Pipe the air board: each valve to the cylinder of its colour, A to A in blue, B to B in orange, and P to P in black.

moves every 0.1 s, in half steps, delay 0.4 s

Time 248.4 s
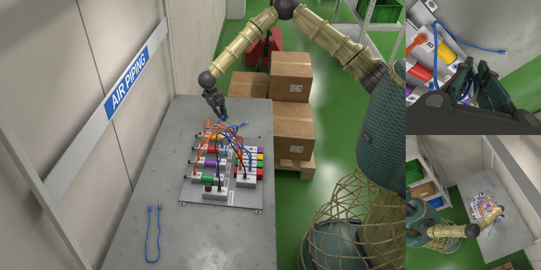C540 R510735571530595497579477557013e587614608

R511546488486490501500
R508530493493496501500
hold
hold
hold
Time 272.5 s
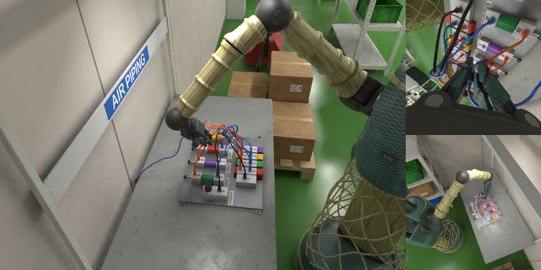C540 R495715500544581538412533533013e551584500

R513564509509538521500e488524458
R510556507508528515500e490528442
R510550507505518512500e492530442
R507530504502510505500e495520463
R504510502e499508486
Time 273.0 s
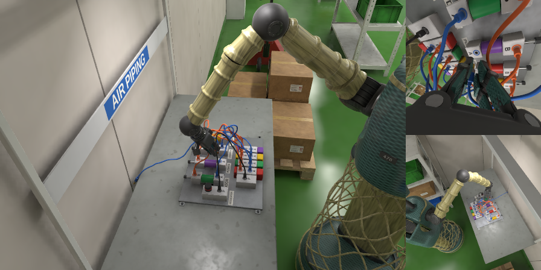C540 R500736506539587530429508570013e548589494

R501500498e501500498
hold
hold
hold
hold
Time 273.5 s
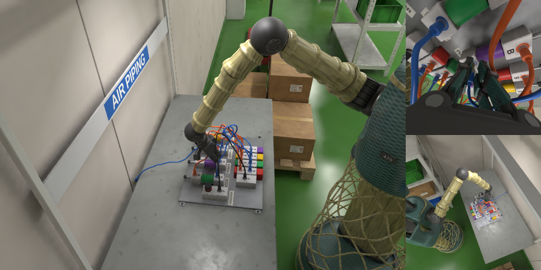C540 R502747508537589527441499581013e546595483

R500496500
R497478496499494497500
R495458493497486494500
R493444492495476488500e517470520
R493438492492468485500
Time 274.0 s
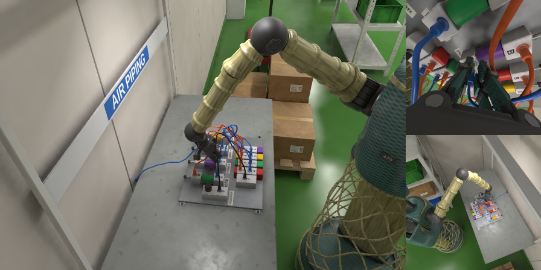C540 R502747507537589527441500581013e546595483

R488432489489458478500
R485424481487452473500
R481416472486450470500e514476530
R476410465487450473500e510480528
R466412457487450473500e506490519
